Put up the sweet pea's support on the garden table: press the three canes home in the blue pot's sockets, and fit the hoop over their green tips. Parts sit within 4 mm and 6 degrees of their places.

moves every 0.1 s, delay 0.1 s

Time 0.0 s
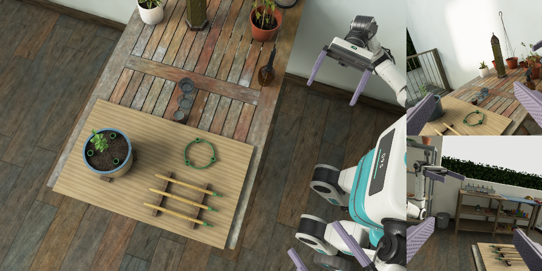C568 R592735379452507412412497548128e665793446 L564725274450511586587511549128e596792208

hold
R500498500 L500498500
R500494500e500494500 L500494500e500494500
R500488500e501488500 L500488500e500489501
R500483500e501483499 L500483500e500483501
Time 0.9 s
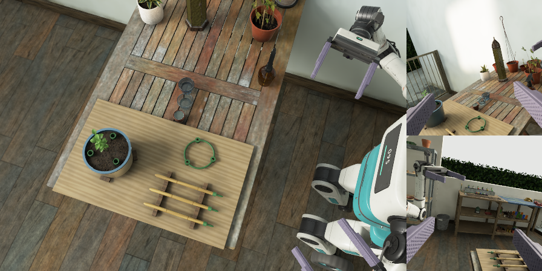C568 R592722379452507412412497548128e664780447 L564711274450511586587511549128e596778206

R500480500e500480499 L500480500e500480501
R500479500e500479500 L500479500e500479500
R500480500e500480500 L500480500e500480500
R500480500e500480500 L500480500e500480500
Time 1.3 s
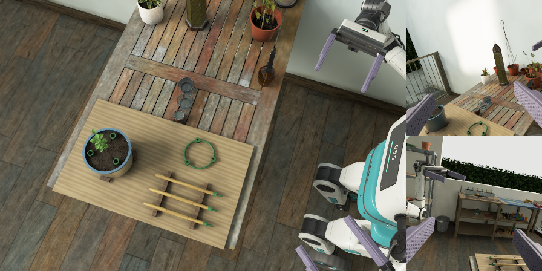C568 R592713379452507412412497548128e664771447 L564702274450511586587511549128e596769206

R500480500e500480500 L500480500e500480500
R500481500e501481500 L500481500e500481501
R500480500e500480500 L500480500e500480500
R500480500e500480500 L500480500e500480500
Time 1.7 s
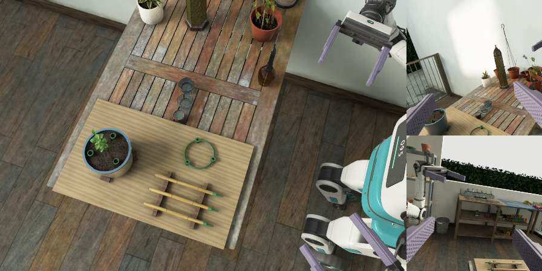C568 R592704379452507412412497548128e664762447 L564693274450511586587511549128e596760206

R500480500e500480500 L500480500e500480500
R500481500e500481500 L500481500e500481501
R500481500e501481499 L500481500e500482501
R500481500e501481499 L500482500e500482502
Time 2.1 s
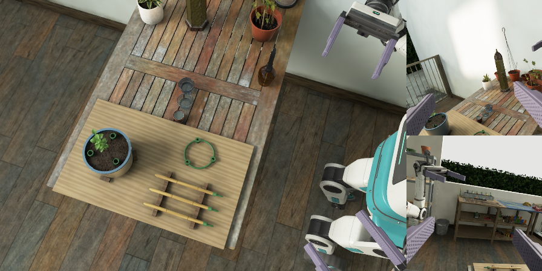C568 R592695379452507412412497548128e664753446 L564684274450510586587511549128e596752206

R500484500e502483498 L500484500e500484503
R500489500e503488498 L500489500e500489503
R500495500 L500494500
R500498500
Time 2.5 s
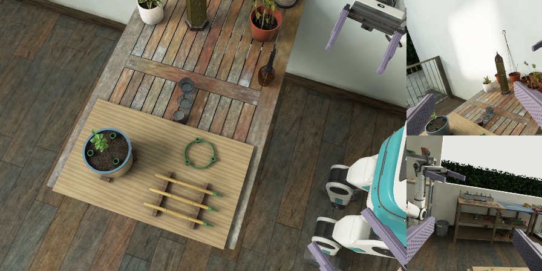C568 R592690379452507412412497548128e665748446 L564679274450511586587511549128e596747208

hold
hold
hold
B501500501
B505500509
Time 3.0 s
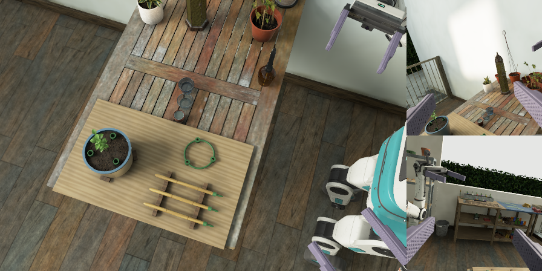C568 R591690379452507412412497548128e665748446 L564679274450510586587511549128e596747207

B512500521
B520501535
L498501499 B528501546
R498500499 B534502556
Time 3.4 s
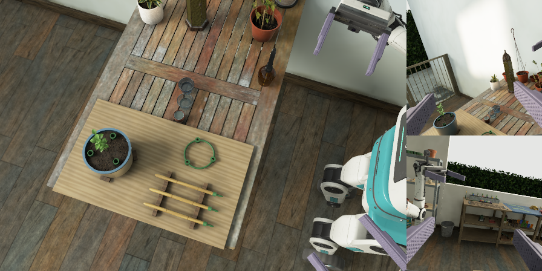C568 R578690374461507408408497539128e645747448 L561679267442510581581511557128e599747204

B538502564
R499500499 B540502570
L500500499 B542503573
B543503574
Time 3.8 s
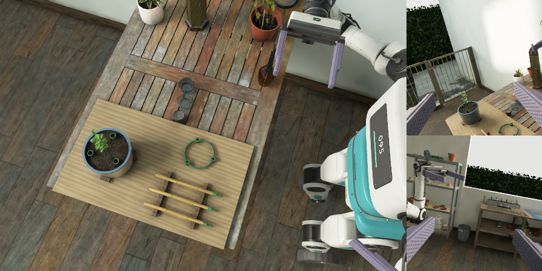C568 R551690359481507402402497519128e600747446 L557679251426510567568511573128e608747197

B542503572
L500500500 B539503567
B535502560
B530501551
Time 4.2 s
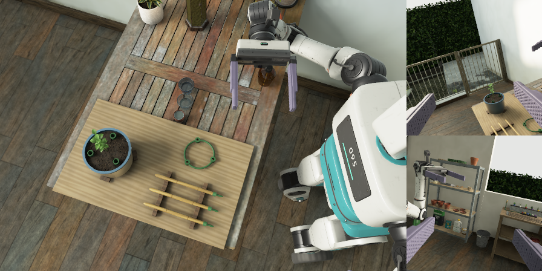C568 R528690339502507400400497498128e558747434 L556679234414510550551511585128e617747193

B524501541
B517501529
B509500516
R502499502 L500499501
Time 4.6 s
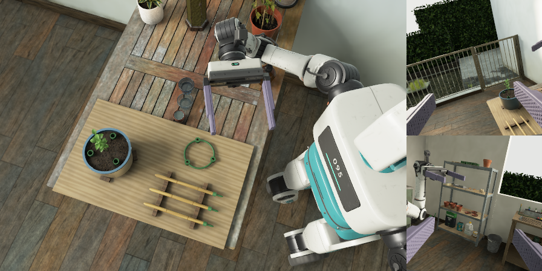C568 R519690328512507401401497488128e540747426 L557679227410511542543511590128e621747191

L500499502
R500500501
hold
hold
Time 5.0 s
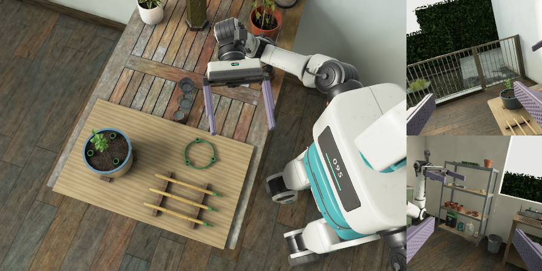C568 R519690329511507401401497488128e541747426 L557679227410510542543511590128e622747191

hold
hold
hold
R499504498500500500497
R499508496500500500487
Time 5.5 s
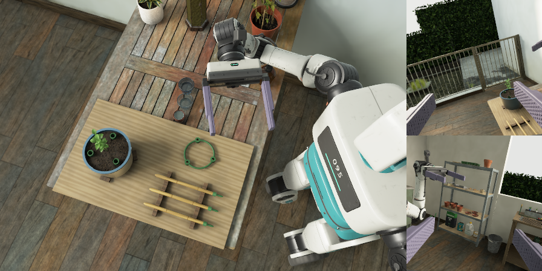C568 R519690329511507401401497488128e541748426 L557679227410510542543511590128e621747191

R498517492
R497527488502499501471
R496537484505498505500
R496545480510496509483
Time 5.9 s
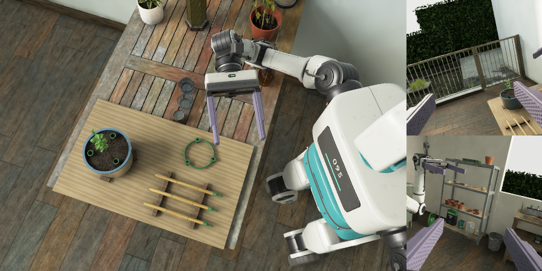C568 R518702324513511401401494487099e543753424 L557679227410510542543511590128e621747191

R496552479517494514500
R496555479523492519483
R496556480527490522500
R494556481529490524485
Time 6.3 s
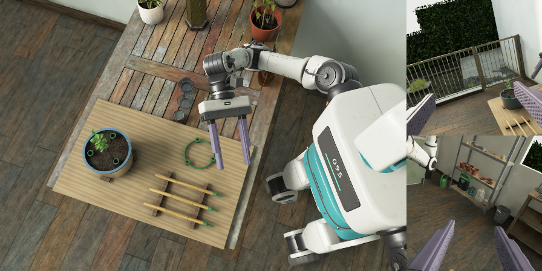C568 R516725314517545412408476469065e534747419 L557679228410511542543511590128e621747191

R493556482530490525500e466479466
R493555483531489525493
R492554483530489525500
R491553484530489526500
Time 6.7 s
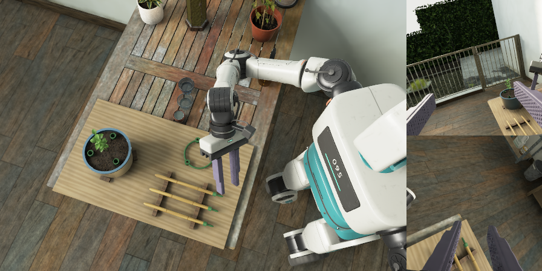C568 R512750306505584445427466441043e520739403 L557679227410511542543511590128e622746191

R490552484530489526500
R489550484530489525500
R488549485530489525500
R488548485529489525500
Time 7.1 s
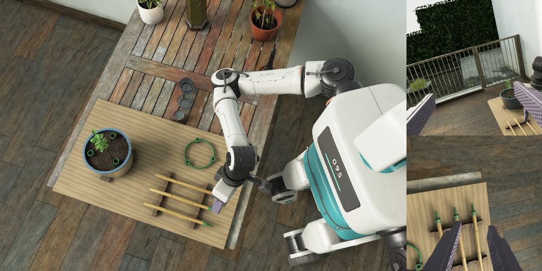C568 R507772300476596488451477416043e512732378 L557679227410511542543511590128e622746191

R488547485526490523500e502488444
R488546486522491519500e505481447
R487543490516493514500e506482459
R487538493510496509500e507495473
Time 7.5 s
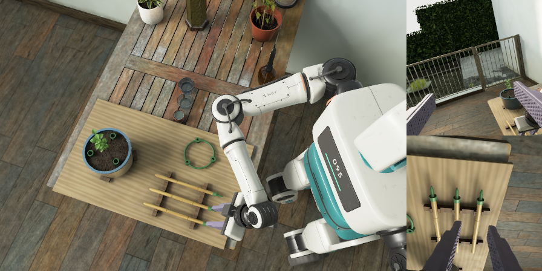C568 R501792294448584515468497405043e514725355 L557679227410511542543511590128e621747191

R489531495504498503500
R492524497501499500500
R495515499
R497509500
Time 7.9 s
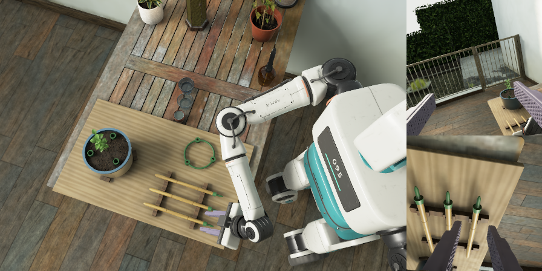C568 R497802293445582518469501405043e516728351 L557679227410511542543511590128e621747191

hold
hold
hold
hold
R497506501
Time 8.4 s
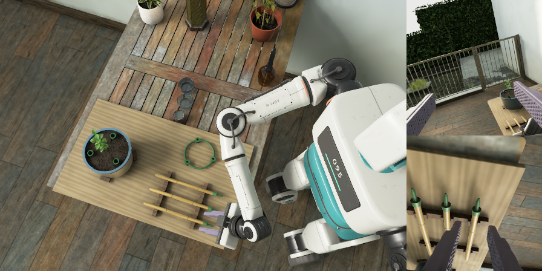C568 R497803293446582518469500405043e516729351 L557679227410510542543511590128e621747191

R493512502500500500494
R490518503
R488520504499500500489
R490517503
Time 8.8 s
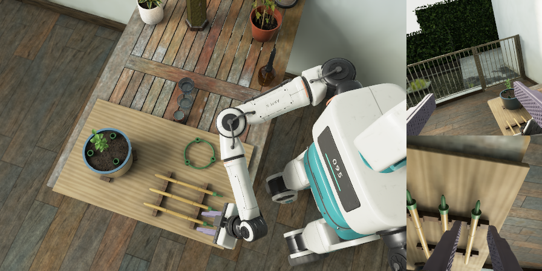C568 R493809294446582518469500405043e516731352 L557679227410510542543511590128e621747191

R493512502500500500500
R496506501
hold
hold
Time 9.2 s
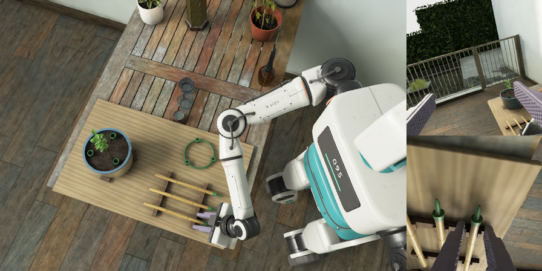C568 R490814295446582518469500405032e517733353 L557679227410510542543511590128e621747191

R500500500500500500468
hold
hold
hold
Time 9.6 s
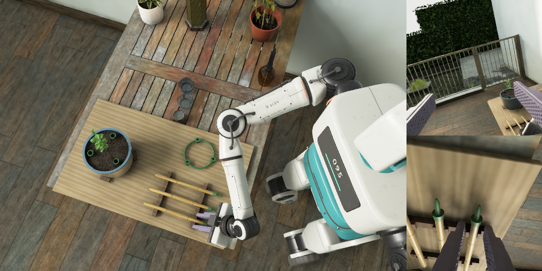C568 R490814295446582518469500405011e517733353 L557679227410510542543511590128e621747191

hold
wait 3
R500496500
R500491500
R498483501
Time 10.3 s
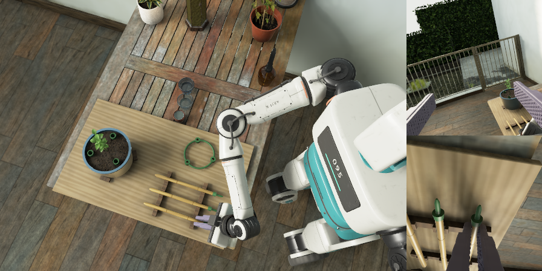C568 R490813295446582518469500405010e516732353 L557679227410510542543511590128e621747191

R496475502
R491467503500501500500
R484462505498503500500
R477459508493507500500
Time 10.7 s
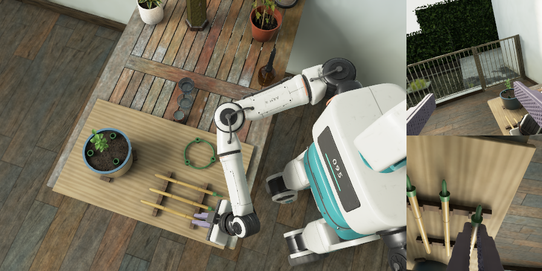C568 R488800296446582517468499405010e513724357 L557679227410510542543511590128e621747191

R472459509488512501500
R467459509481519502500
R464459509475525502500
R462460510471529502500e496496534
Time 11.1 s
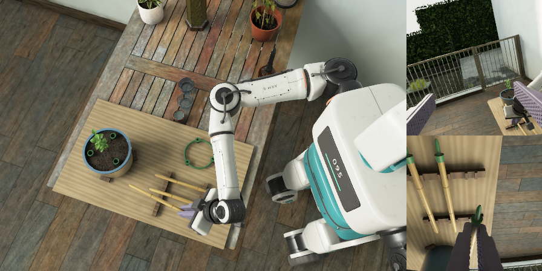C568 R475782300447584510448477418010e510717370 L557679227410510542543511590128e621747191

R461461511469530503500e498500532
R459461512469531503500
R457460512468531503500
R456461513468531503500
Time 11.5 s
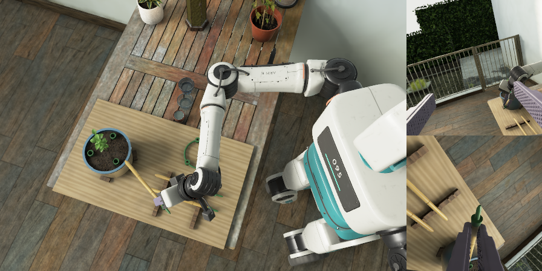C568 R457764305446584495421447468010e510716383 L557679227410510542543511590128e622747191

R455462515468532503500
R455463517468532503500
R455464519469531503500
R455468522469530503500
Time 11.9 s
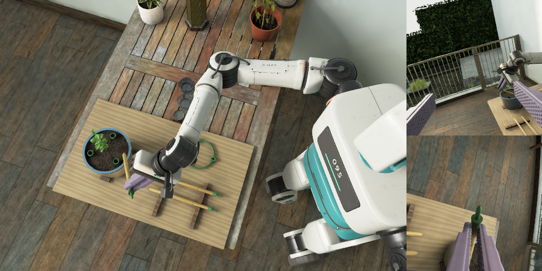C568 R437748313437576484425444535010e511717389 L557679227410510542543511590128e622747191

R456471524469530503500
R456475528470530503500
R457479531471529503500
R459485533474526503500
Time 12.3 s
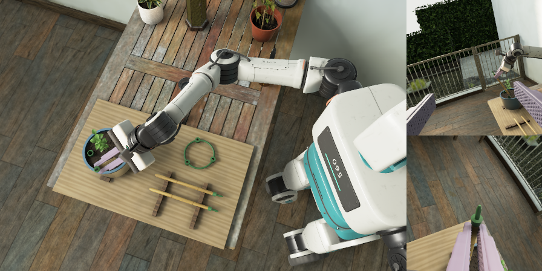C568 R418735325426565483455471584010e511718392 L557679227410510542543511590128e622747191

R462491536478523502500
R467498536484517502500
R472502534490510502500
R479505529496505501500
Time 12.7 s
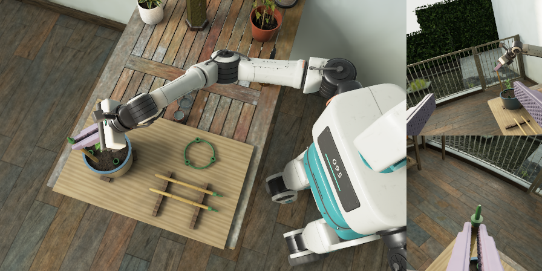C568 R402733340420558488484498599010e512720393 L557679227410510542543511590128e622747191

R485506522
R491505514
R495503508
hold
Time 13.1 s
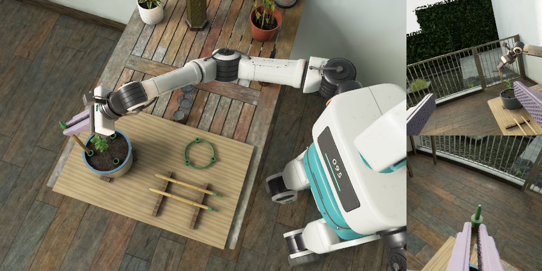C568 R397735349419557489486500599010e512720394 L557679227410510542543511590128e622747191

hold
R500500500
hold
hold
R501503499
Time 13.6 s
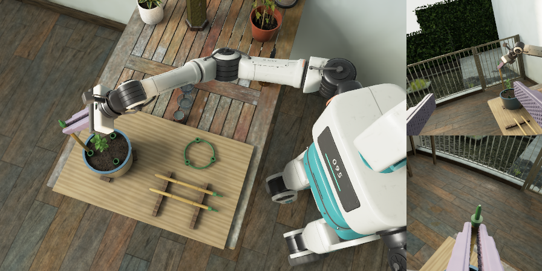C568 R396735350419558489486500599010e512720394 L557679227410510542543511590128e622747191

R502507499
R501513500
R501517501
R500521500
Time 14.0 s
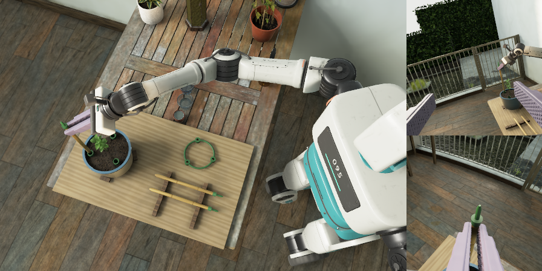C568 R397739349419558489486500599010e513722395 L557679227410510542543511590128e622747191

R500525500
R500528500
R500529500
R500526500500500499500
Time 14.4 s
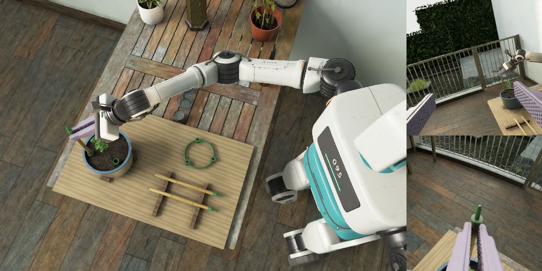C568 R397750349419558489486500599010e514728396 L557679227410510542543511590128e622747191

R501522500500500498500
R501516500
R501520501501500496500
hold
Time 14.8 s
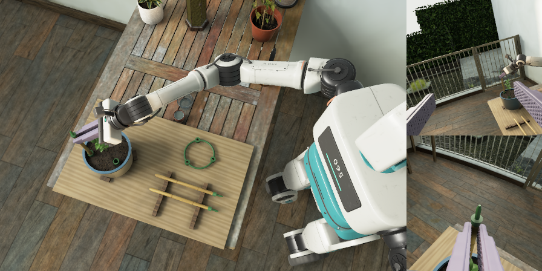C568 R397755349418557489486500599010e514730396 L557679227410510542543511590128e621747191

hold
hold
R500513501500500497500
R500507501500500498500
